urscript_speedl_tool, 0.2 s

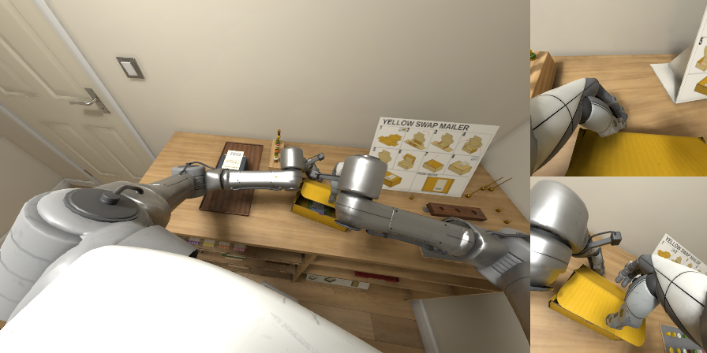R 220 482 321, 0 100 0, 41 0 91, 66, tips 12 10 134, 25 92 136, 7 92 136, -12 93 131. L 230 612 456, 58 77 -28, -9 -28 -96, 0, tips 18 -45 133, 25 -56 136, 6 -56 134, -11 -56 131. Base. Head 26 52. Camera 666, 0 79 61, 100 0 0

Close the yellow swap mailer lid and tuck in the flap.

speedl(in_tool([0.000, 0.000, 0.000, 0.00, 0.00, 0.00]), a=5) # right
rq_move(92) # right
set_thumb([0.000, 0.000, 0.000]) # right
set_index([0.000, 0.000, 0.000]) # right
set_middle([0.000, 0.000, 0.000]) # right
set_ring([0.000, 0.000, 0.000]) # right
speedl(in_tool([0.000, 0.000, 0.000, 0.00, 0.00, 0.00]), a=5) # left
rq_move(255) # left
set_thumb([0.000, 0.000, 0.000]) # left
set_index([0.000, 0.000, 0.000]) # left
set_middle([0.000, 0.000, 0.000]) # left
set_ring([0.000, 0.000, 0.000]) # left
set_base([0.000, 0.000, 0.00])
set_head([0.00, 0.00])
